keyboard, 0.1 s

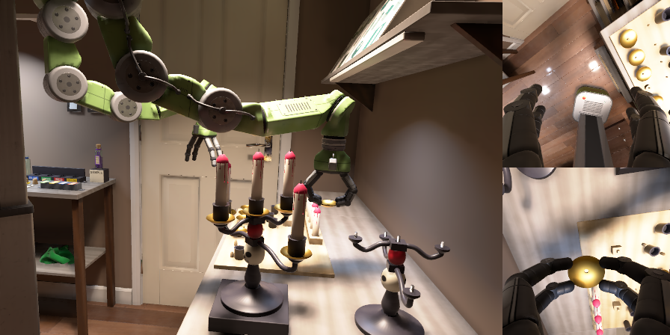R 215 246 891, 0 100 1, -98 0 18, 34, tips 18 -25 130, 18 25 130, -18 25 130, -18 -25 130. L -173 206 1310, 0 100 0, 77 0 -64, 126, tips 18 74 147, 18 -74 147, -18 -74 147, -18 74 147. Base. Camera 1217, 1 17 99, 100 -4 0

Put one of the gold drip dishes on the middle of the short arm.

R> d10 r4 s24 x2
